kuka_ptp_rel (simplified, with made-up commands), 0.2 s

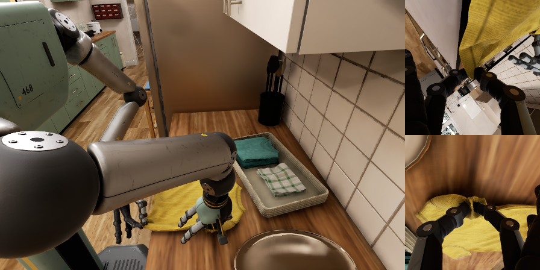R joints 84 32 -111 86 -59 5 -49, 540 -151 967, -5 19 -98, -98 -22 1, 2, tips 0 -12 145, 23 87 140, 0 7 148, -23 87 140. L joints 34 26 -119 110 49 -33 -110, 319 -110 937, 57 -68 -47, 73 14 67, 0, tips 0 10 146, 23 -87 141, 0 -7 148, -23 -87 141. Torso joints 921. Base. Camera 524 -529 1524, 0 84 -55, 100 -3 -4

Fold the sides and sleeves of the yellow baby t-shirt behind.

R: PTP_REL {A1 0.31, A2 -1.35, A3 0.54, A4 0.99, A5 -1.36, A6 -2.29, A7 4.30}
R: GRIP(0.0)
R: SET_ring({ring_x 0.0, ring_y 1.1, ring_z -0.5})
L: PTP_REL {A1 -1.47, A2 0.94, A3 1.88, A4 1.18, A5 -0.43, A6 -0.57, A7 6.31}
